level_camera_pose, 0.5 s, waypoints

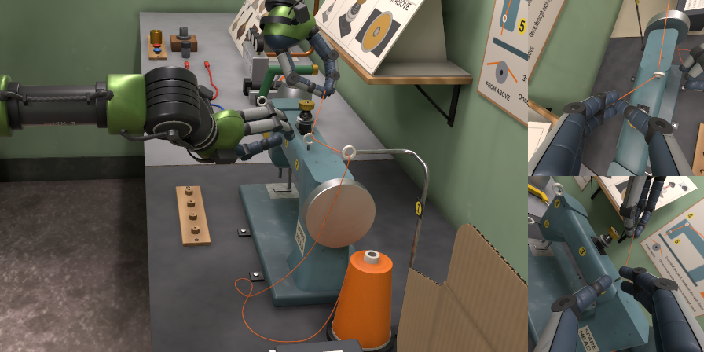R 43 385 945, 80 18 58, 44 -82 -36, 10, tips 0 -14 146, 12 13 147, -12 13 147. L 117 334 1038, 55 76 -35, -82 43 -37, 0, tips 0 6 145, 12 -5 147, -12 -5 146. Base. Camera 618, 2 44 90, 100 -5 0
R511596486580518558544418464010t500500500i500500500m500500500 L529584510555576465418543463000t500500500i500500500m500500500 B500500500

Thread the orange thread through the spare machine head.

R507597494582510557526406480010 L530594521557572461418547467000t500498499i500502499
